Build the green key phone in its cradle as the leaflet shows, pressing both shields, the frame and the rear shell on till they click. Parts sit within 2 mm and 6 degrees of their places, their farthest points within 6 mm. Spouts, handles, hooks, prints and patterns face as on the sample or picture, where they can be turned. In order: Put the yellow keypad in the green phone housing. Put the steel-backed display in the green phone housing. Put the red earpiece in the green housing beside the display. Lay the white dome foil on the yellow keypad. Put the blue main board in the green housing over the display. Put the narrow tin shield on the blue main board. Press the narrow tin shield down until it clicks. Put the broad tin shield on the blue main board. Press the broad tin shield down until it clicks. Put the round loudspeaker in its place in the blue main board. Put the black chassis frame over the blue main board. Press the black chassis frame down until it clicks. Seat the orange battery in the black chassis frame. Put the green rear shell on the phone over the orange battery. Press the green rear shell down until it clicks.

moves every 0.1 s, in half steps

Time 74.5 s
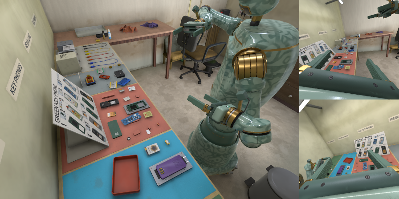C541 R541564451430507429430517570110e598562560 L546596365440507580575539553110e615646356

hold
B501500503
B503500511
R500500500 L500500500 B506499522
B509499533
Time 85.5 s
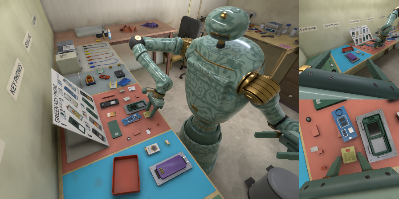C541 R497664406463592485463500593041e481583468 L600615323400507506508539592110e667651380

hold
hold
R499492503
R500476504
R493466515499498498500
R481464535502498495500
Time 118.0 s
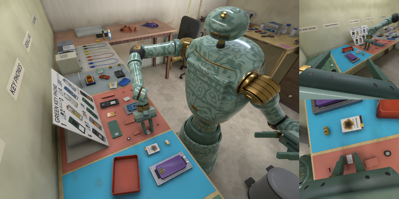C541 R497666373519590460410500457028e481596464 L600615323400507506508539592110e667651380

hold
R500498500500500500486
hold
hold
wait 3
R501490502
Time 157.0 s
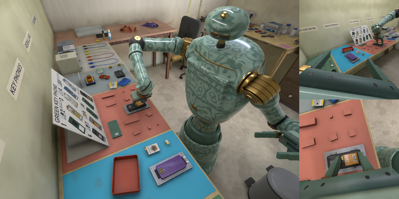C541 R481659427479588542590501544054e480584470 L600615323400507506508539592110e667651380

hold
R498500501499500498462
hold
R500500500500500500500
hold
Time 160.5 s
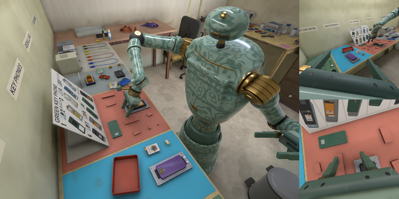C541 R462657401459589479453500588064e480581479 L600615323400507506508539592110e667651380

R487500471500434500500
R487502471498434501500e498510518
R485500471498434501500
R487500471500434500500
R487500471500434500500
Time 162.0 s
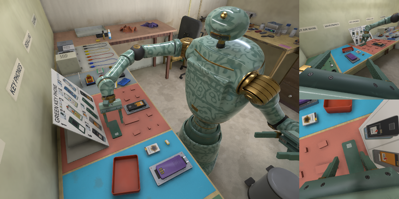C541 R452659381516588456406499465064e480596466 L600615323400507505508539592110e667651380

hold
hold
R495500493500492500500
R491502488500484500500
R494502489500486500500
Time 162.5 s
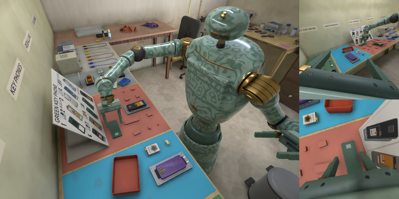C541 R451659380519588457408500460064e481597462 L600615323400507505508539592110e667651380

hold
hold
hold
R500500500
hold
R500502500
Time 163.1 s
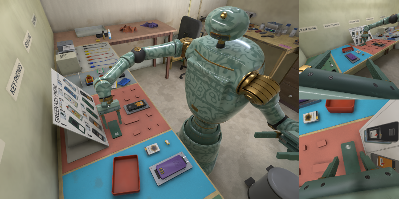C541 R451659379520588457409500458064e482597460 L600615323400507506508539592110e667651380

R500516500
R499530498
R499534498501500502500
R500526500
R501514502
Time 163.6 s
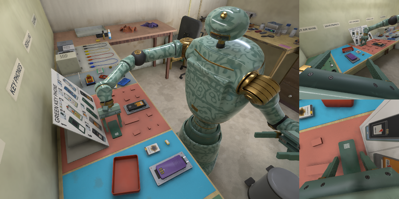C541 R451666379519588458409499458064e482601459 L600615323400507505508539592110e667651380

hold
R500500500
hold
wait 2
R500500500500500500483
hold
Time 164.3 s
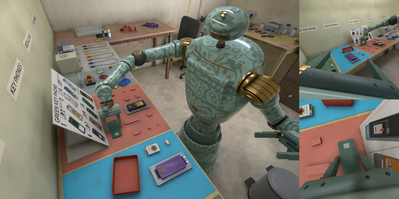C541 R451666379519588458409499458051e482601459 L600615323400507506508539592110e667651380

hold
hold
R503488501
R503470501
R506456511500510500500
R514452525500526500500
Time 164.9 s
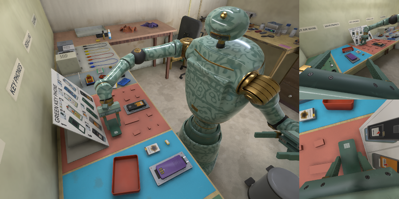C541 R451661379518589457408499460051e481598462 L600615323400507506508539592110e667651380

R522462541500540500500
R529478549499548498500
R532494550499554498500
R533500548499556498500
R531500548501556497500
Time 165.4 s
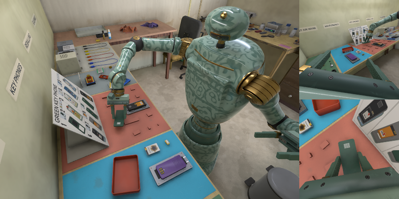C541 R458656391498588453400499502051e479588484 L600615323400507506508539592110e667651380

R529500549501556497500
R528500547499558498500e508464531
R528500547499560498500e507470525
R527500550499560498500
R525500550500558500500
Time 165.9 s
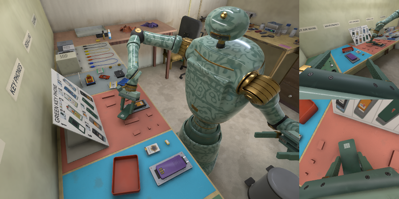C541 R465656402478588458412500547051e481581493 L600615323400507506508539592110e667651380

R528498551500556500500
R531498555500556500500
R532500556500554500500
R533504558502548499500
R529512549502536499500
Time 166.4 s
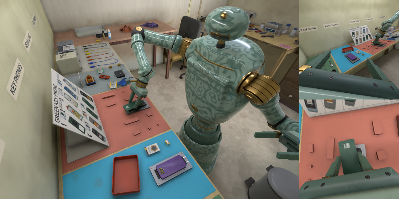C541 R473656418459588474447500585051e481580497 L600615323400507506508539592110e667651380

R522520535502522499500e499502498
R511520519502510499500
R505510507500504500500
hold
hold
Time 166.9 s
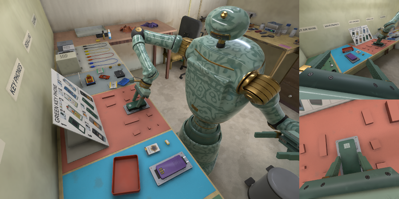C541 R476660422457588479457500590051e481580496 L600615323400507506508539592110e667651381

R500506500502500499500
R499512498
hold
hold
R500500500
hold
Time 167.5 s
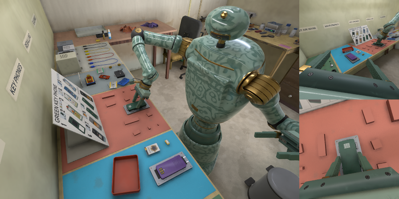C541 R476661422457588480457499590051e481581495 L600615323400507506508539592110e667651381

hold
R501500502
R500500504
hold
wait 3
R500500500500500500510
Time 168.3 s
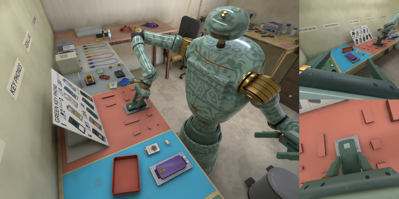C541 R476661423457588480457500590051e481581496 L600615323400507505508539592110e667651381

R500500500500500500505
hold
hold
hold
hold
R497490499
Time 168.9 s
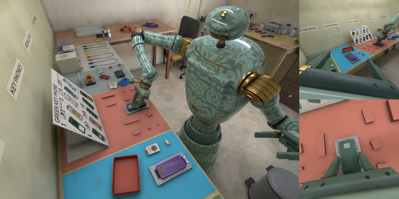C541 R476661423457588480457500590056e481582496 L600615323400507506508539592110e667651380

R496484500
R497486499499500498500
hold
hold
hold
R500500500500500500469
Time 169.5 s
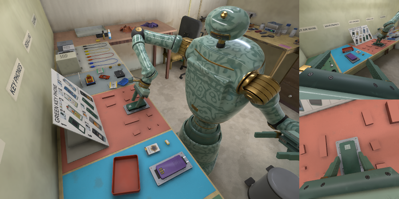C541 R476659422458589480457500590056e481580497 L600615323400507506508539592110e667651381

hold
hold
hold
R501502502
R501510502
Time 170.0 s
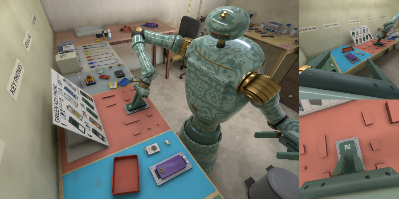C541 R476660422458589480457500590025e481581497 L600615323400507506508539592110e667651380

R500516500
R500518500
R500526500
R501532502
R499534503
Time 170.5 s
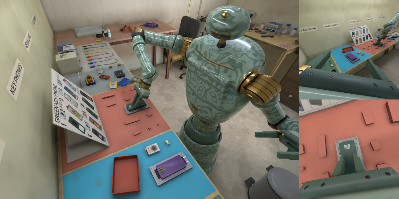C541 R476661422456587479456500590025e481582497 L600615324400507506508539592110e667651381

hold
hold
hold
R498520501
R498504501
R500476500e505476502
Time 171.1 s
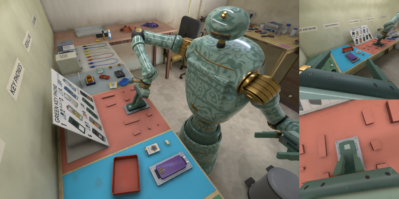C541 R476660422458588480457500590025e481582497 L600616323400507505508539592110e667651381

R501444502500500500540
R505424502500500500540
R507428502500500500540
R504444500500500500540
R504462500500500500527
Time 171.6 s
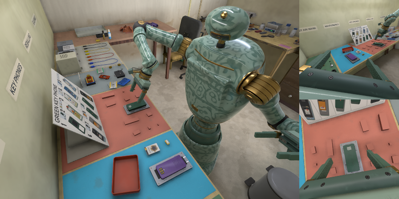C541 R476644422458588479456500590110e484572500 L600615323400507506508539592110e667651380

R503480503
hold
hold
R499500498
hold
hold
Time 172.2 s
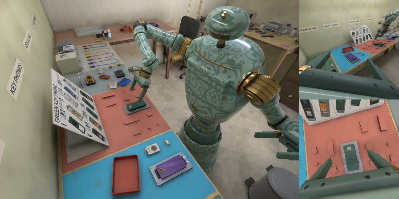C541 R477642423458588480457500590110e485571501 L600615323400507506508539592110e667651380

hold
hold
hold
hold
hold
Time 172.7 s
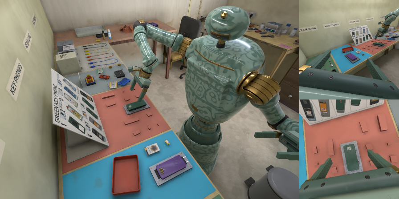C541 R477643423458588480457500590110e485571501 L600615323400507506508539592110e667651380

done
